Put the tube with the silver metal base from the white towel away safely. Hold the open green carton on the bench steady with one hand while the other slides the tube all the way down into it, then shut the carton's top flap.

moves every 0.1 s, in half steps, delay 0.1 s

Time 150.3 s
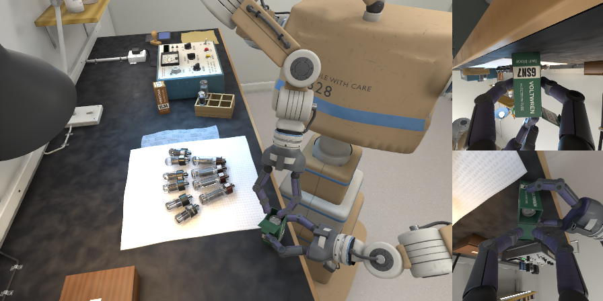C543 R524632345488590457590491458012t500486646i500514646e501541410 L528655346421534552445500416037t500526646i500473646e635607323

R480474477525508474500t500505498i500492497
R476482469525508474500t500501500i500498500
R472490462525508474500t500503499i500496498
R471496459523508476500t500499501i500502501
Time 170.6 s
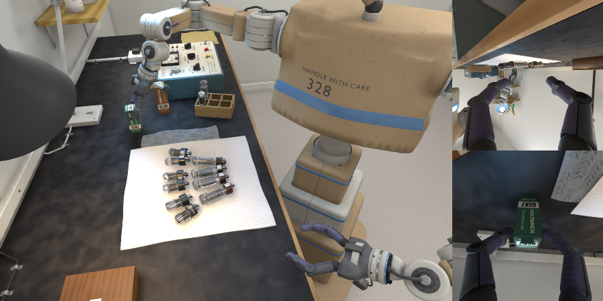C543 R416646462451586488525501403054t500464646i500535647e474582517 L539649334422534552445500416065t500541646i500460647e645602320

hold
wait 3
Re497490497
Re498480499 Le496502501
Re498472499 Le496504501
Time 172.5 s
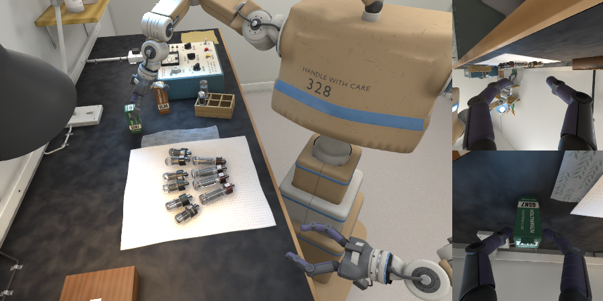C543 R416646462451586488525500403054t500464646i500535647e474558512 L539649334421534552445500416065t500541646i500460647e645601320

R521482507
R539466510
R556452510
R566444496
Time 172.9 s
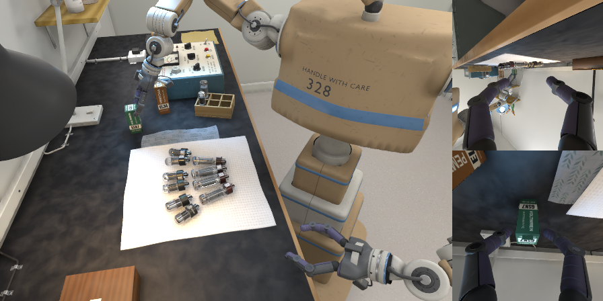C543 R423640463451586487525500403054t500464646i500535647e480551515 L539649334422534552445500416065t500541646i500460647e645601320

R569442480e525456495
R569444470
R564450466e511452472
R549462478e532404439 L502496501
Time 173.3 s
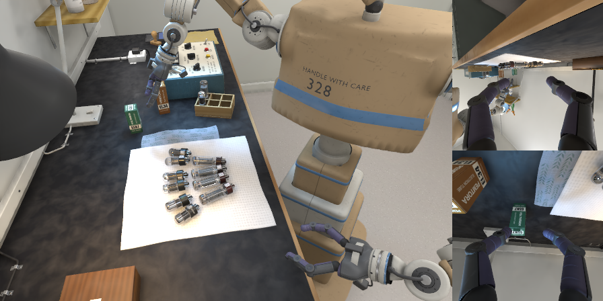C543 R437629458451586488525500403054t500464646i500535647e484541512 L539649334422534552445500416065t500541646i500460647e645601320

R530476485e555364389
R517484487e543396398
R507490490e518460449
R501496498498498499500
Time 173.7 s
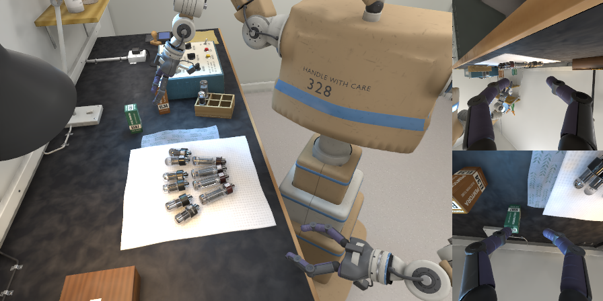C543 R441625455451586488524501403054t500464646i500535647e493522496 L539649334421534552445500416065t500541646i500460647e645601320

hold
R501498503
hold
hold
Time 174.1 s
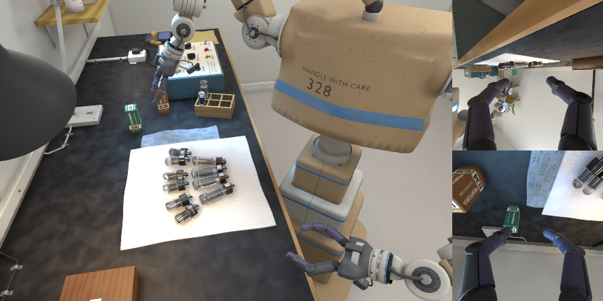C543 R441626455451586487525500403054t500464646i500535647e493522496 L539649334421534552445500416065t500541646i500460647e645601320

hold
hold
hold
hold
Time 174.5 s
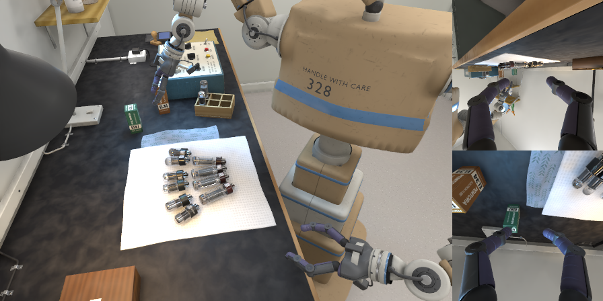C543 R441626455451586487525500403054t500464646i500535647e493522496 L539649334421534552445500416065t500541646i500460647e645601320

hold
hold
hold
hold
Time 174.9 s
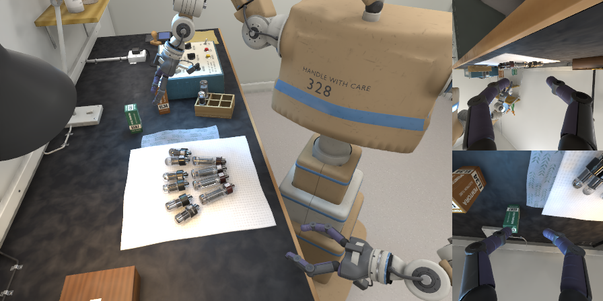C543 R441626455451586487525500403054t500464646i500535647e493522496 L539649334421534552445500416065t500541646i500460647e645601320

done
